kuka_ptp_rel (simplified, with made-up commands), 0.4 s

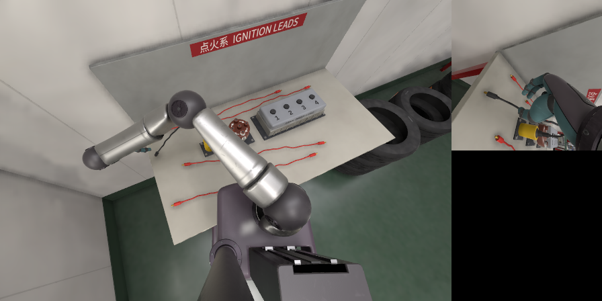R joints -47 75 55 67 80 -95 -94, 364 499 151, 16 -49 -86, 97 24 4, 28, tips 15 25 124, 23 69 126, 6 68 125, -10 40 66, -21 39 60. Torso joints 823. Base. Camera 3 156 837, 43 -1 -90, -2 -100 0

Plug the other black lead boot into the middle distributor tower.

PTP_REL {A1 -8.27, A2 8.25, A3 -4.64, A4 -16.11, A5 -1.66, A6 -2.46, A7 -9.87}
GRIP(28.2)
